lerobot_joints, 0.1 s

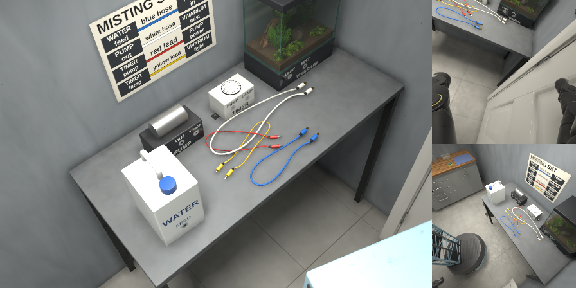R joints 87 37 2 126 67 56 -92, 315 -451 401, 77 21 -60, 47 -83 31, 152, tips 0 -93 176, 30 124 157, 0 90 178, -30 124 157. Torso joints 781. Camera -18 392 1106, 61 -17 -78, -36 -93 -8
{"j1.pos": 87.3, "j2.pos": 36.7, "j3.pos": 2.3, "j4.pos": 126.3, "j5.pos": 67.4, "j6.pos": 56.4, "j7.pos": -92.3, "grip.pos": 100, "thumb_x.pos": 0.0, "thumb_y.pos": -92.9, "thumb_z.pos": 175.8, "index_x.pos": 30.3, "index_y.pos": 124.5, "index_z.pos": 157.2, "middle_x.pos": 0.0, "middle_y.pos": 90.1, "middle_z.pos": 178.2, "ring_x.pos": -30.3, "ring_y.pos": 124.5, "ring_z.pos": 157.2, "t1.pos": 781.5}

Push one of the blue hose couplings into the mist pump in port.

{"j1.pos": 86.9, "j2.pos": 36.2, "j3.pos": 2.4, "j4.pos": 126.6, "j5.pos": 67.6, "j6.pos": 56.0, "j7.pos": -92.2, "grip.pos": 100, "thumb_x.pos": 0.0, "thumb_y.pos": -90.6, "thumb_z.pos": 176.0, "index_x.pos": 30.3, "index_y.pos": 125.1, "index_z.pos": 157.1, "middle_x.pos": 0.0, "middle_y.pos": 88.6, "middle_z.pos": 178.2, "ring_x.pos": -30.3, "ring_y.pos": 125.1, "ring_z.pos": 157.0, "t1.pos": 781.6}
